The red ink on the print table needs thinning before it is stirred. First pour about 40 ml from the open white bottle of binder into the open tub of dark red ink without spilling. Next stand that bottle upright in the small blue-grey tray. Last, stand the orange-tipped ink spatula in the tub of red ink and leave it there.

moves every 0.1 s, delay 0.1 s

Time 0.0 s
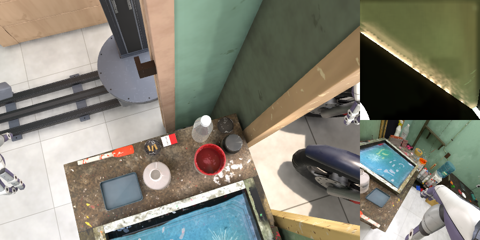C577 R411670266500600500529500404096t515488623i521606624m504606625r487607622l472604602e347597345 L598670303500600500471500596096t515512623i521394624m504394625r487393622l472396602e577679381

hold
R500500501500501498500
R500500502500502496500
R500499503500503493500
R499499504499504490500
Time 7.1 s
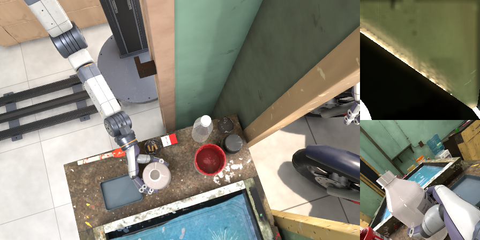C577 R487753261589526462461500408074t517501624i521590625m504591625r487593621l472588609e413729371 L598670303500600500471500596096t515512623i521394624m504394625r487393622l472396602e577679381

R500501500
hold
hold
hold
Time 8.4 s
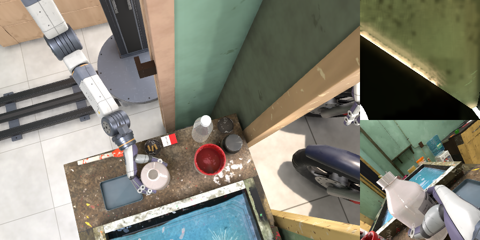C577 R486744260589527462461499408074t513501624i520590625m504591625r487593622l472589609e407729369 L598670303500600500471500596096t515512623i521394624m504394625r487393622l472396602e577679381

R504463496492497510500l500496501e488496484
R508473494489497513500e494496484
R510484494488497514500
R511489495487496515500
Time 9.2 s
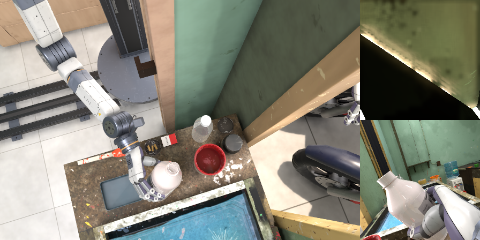C577 R493731255578546458477459412074t515501624i520589625m503591626r487593622l472588609e406726358 L598670303500600500471500596096t515512623i521394624m504394625r487393622l472396602e577679381

R510496495487496515500
R510498495488497515500
R511499495488497514500
R512501496488497514500e508495491
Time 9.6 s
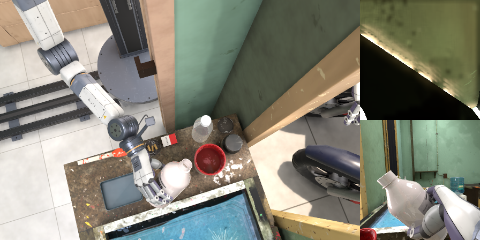C577 R497731253571553454490443419075t515500624i520589625m503591626r487592622l472588609e408724355 L598670303500600500471500596096t515512623i521394624m504394625r487393622l472396602e577679381

R511502495488497515500
R511502495488496515500
R511504496488496514500r500496500l500499500
R510503496489497513500
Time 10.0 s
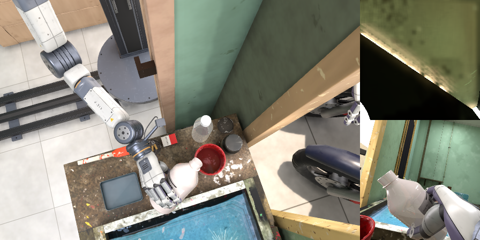C577 R501732250562559448508429430075t516500624i520589625m504590626r487592622l472587609e411722352 L598670303500600500471500596096t515512623i521394624m504394625r487393622l472396602e577679381

R509503497490498512500
R506502497492498510500e511498500
R506502499493498508500e507498498
R504501498494499506500e503498496
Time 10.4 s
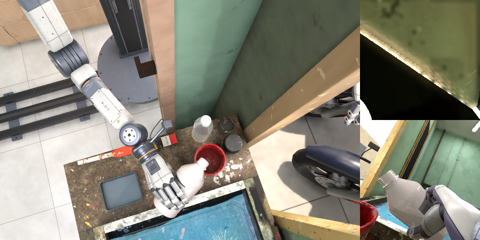C577 R505734249553561441523423441075t516500624i520589625m504590626r487592622l472588609e418721352 L599670303500600500471500596096t515512623i521394624m504394625r487393622l472396602e577679381

R504501499496499504500e502498496
hold
R500499501499500501500
Rt498524499l501499500
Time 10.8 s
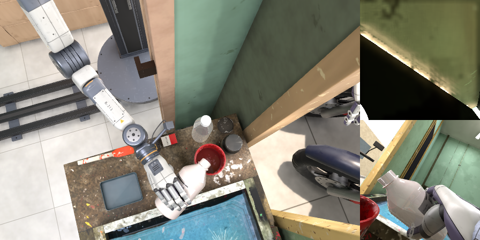C577 R506735248552560439526421444075t516500624i520589625m504590626r487592622l472588609e418721351 L599670303500600500471500596096t515512623i521394624m504394625r487393622l472396602e577679381

hold
R500499500499500501500
R501497500494501506500e499499497
R502494500490501510500e495498493
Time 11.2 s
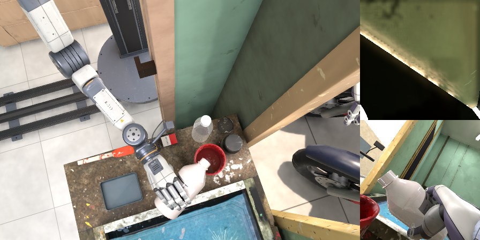C577 R506734248549560437529421446074t515500624i520589625m504590626r487592622l472588609e418721351 L598670303500600500471500596096t515512623i521394624m504394625r487393622l472396602e577679381

R502492501489500510500e491497489
R501492502490500509500e489496489
R501493502492500507500t501528499i500487500m500492499l500498501e491496490
R501494502494500505500e494497493
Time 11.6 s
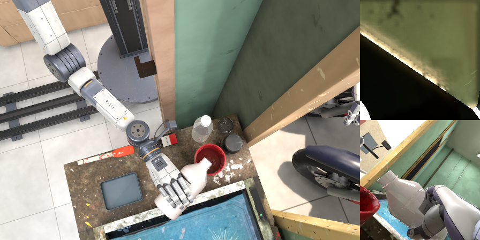C577 R506731248541557429539418458074t515500624i520589625m504590626r487592622l473588609e414719347 L598670303500600500471500596096t515512623i521394624m504394625r487393622l472396602e577679381

Re497499496
hold
hold
hold
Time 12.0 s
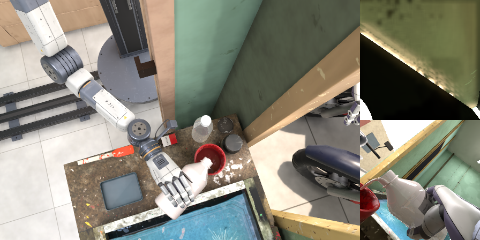C577 R506731248540556427541418460074t516501624i520589625m504590625r487592622l472587609e413719346 L599670303500600500471500596096t515512623i521394624m504394625r487393622l472396602e577680381

hold
hold
hold
hold
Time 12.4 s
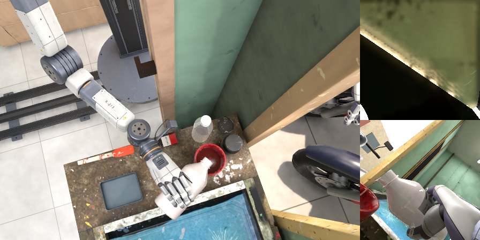C577 R506731248540556427541418460074t516501624i520589625m504590625r487592622l472587610e413719346 L598670303500600500471500596096t515512623i521394624m504394625r487393622l472396602e577679381

hold
hold
hold
hold
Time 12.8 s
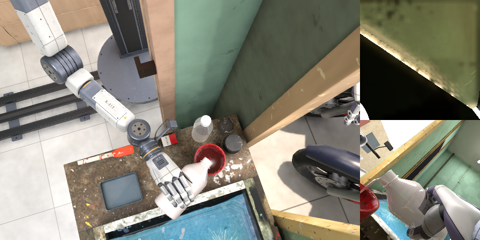C577 R506731248540556427541418460074t516501624i520589625m504590625r487592622l472587610e413719346 L598670303500600500471500596096t515512623i521394624m504394625r487393622l472396602e577679381

hold
hold
hold
hold
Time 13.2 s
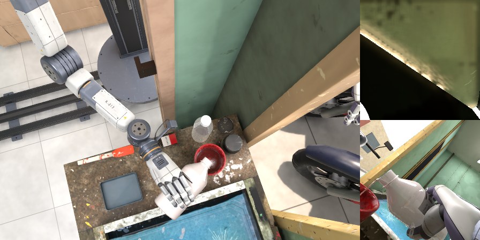C577 R506731248540556427541418460074t516501624i520589625m504590625r487592622l472587610e413719346 L598670303500600500471500596096t515512623i521394624m504394625r487393622l472396602e577679381

hold
hold
hold
hold
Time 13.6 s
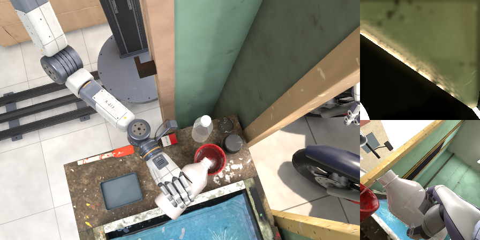C577 R506731248540556427541418460074t516501624i520589625m504590625r487592622l472587610e413719346 L598670303500600500471500596096t515512623i521394624m504394625r487393622l472396602e577679381

hold
hold
hold
hold
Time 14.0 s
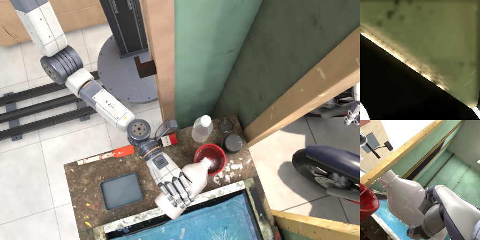C577 R506731248540556427541418460074t516501624i520589625m504590625r487592622l472587610e413719346 L598670303500600500471500596096t515512623i521394624m504394625r487393622l472396602e577679381

hold
hold
hold
hold
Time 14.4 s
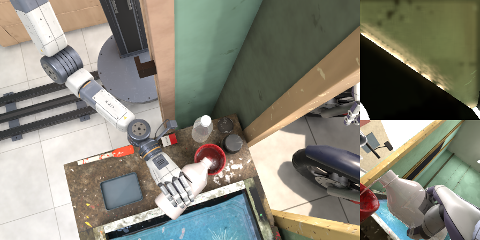C577 R506731248540556427541418460074t516501624i520589625m504590625r487592622l472587610e413719346 L598670303500600500471500596096t515512623i521394624m504394625r487393622l472396602e577679381

hold
hold
hold
hold
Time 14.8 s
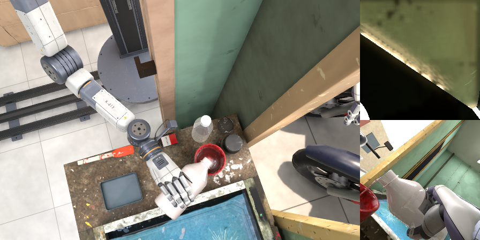C577 R506731248540556427541418460074t516501624i520589625m504590625r487592622l472587610e413719346 L598670303500600500471500596096t515512623i521394624m504394625r487393622l472396602e577679381

hold
hold
hold
R500497501499500501500
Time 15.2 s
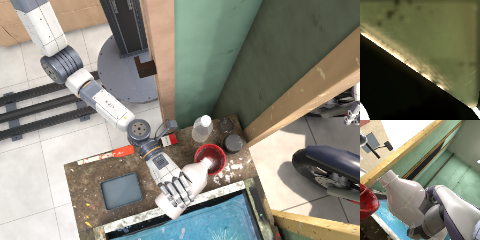C577 R506731248540556427541418460074t516501624i520589625m504590625r487592622l472587610e413719346 L598670303500600500471500596096t515512623i521394624m504394625r487393622l472396602e577679381

R500496501498500502500e498498497
Re497498496
hold
hold
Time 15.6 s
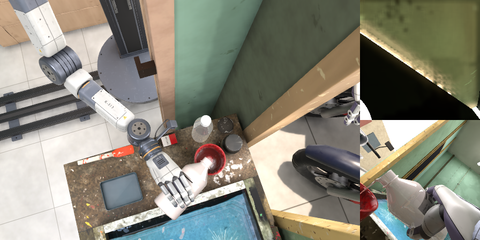C577 R506730248539555426542418461074t516501624i520589625m504590625r487592622l472587610e413719345 L598670303500600500471500596096t515512623i521394624m504394625r487393622l472396602e577679381

hold
hold
hold
hold
